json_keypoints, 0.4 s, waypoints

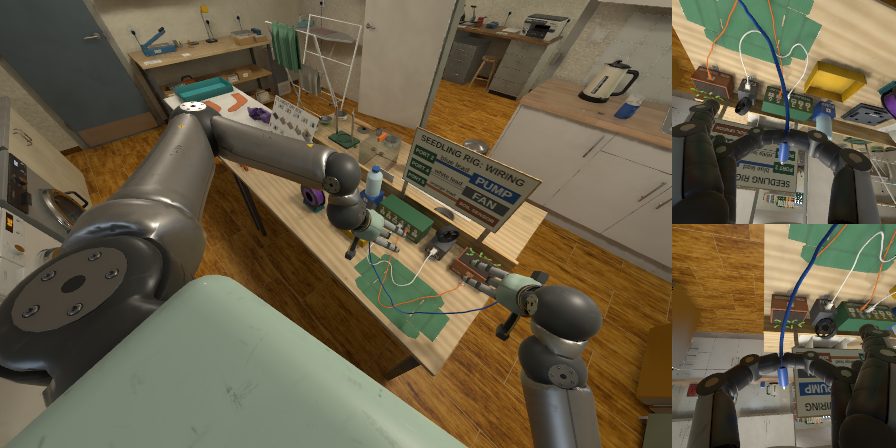R 526 -195 311, 60 -4 -80, 5 100 -1, 1, tips 0 -13 129, 23 87 140, 0 6 132, -23 88 141. L 512 156 321, 57 -11 -82, 7 99 -9, 0, tips 0 12 129, 23 -78 145, 0 -6 131, -23 -78 145. Base. Camera 117 38 837, 53 34 -77, 53 -85 0
{"right": {"points": [454.5, -190.2, 406.7, 525.7, -205.3, 310.7, 526.9, -184.8, 310.5], "thumb": [0.0, -12.7, 128.9], "index": [23.0, 87.2, 140.0], "middle": [0.0, 5.5, 131.5], "ring": [-23.0, 87.5, 140.6]}, "left": {"points": [444.3, 169.5, 418.6, 513.1, 166.4, 319.8, 511.7, 146.1, 321.5], "thumb": [0.0, 12.1, 129.0], "index": [23.0, -78.3, 144.6], "middle": [0.0, -6.0, 131.0], "ring": [-23.0, -78.1, 144.5]}, "base": [0.0, 0.0, 0.000]}

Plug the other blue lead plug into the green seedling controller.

{"right": {"points": [455.3, -189.6, 406.4, 526.4, -204.6, 310.4, 527.5, -184.7, 310.1], "thumb": [0.0, -9.2, 127.3], "index": [23.0, 87.3, 140.0], "middle": [0.0, -0.9, 127.8], "ring": [-23.0, 88.0, 139.9]}, "left": {"points": [445.2, 170.0, 418.2, 513.9, 166.7, 319.3, 512.4, 146.4, 321.1], "thumb": [0.0, 7.1, 126.1], "index": [23.0, -78.4, 144.6], "middle": [0.0, 1.8, 126.2], "ring": [-23.0, -78.2, 144.5]}, "base": [46.9, 84.3, -0.055]}
